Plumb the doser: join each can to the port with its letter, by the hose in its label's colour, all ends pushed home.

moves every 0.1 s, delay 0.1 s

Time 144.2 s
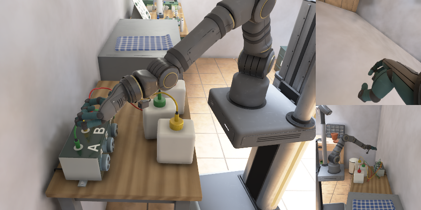C534 R451576358402520510491505401015t514520590i515559591m506536562e558529418

hold
hold
hold
hold
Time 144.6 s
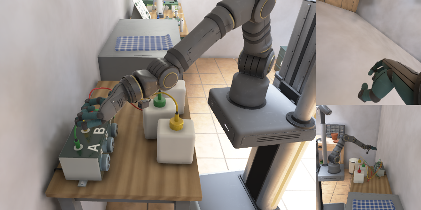C534 R451576358402520510491505401015t514520590i515559591m506536562e558529418

hold
hold
hold
hold
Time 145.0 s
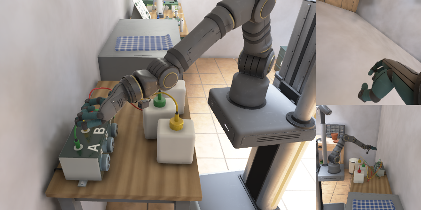C534 R451576358402520510491505401015t514520590i515559591m506536562e558529418

done
